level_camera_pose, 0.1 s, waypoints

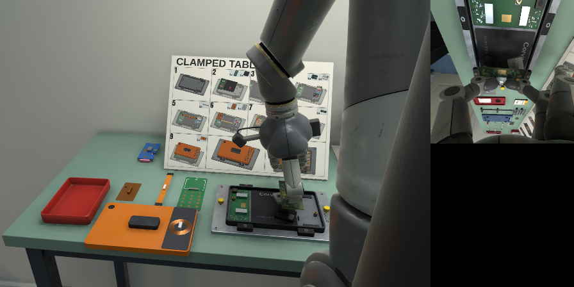R 173 411 597, 24 97 -2, 9 -1 100, 12, tips 0 -20 159, 30 111 168, 0 15 161, -30 108 170. Base. Camera 476, 1 46 89, 100 -2 0
R543603399524597498509499600012t500500500i500500500m500500500r500500500 B500500500

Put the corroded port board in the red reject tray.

R529603400524597498509500600000t500507496i500500499m500489494r500502498 B500500501
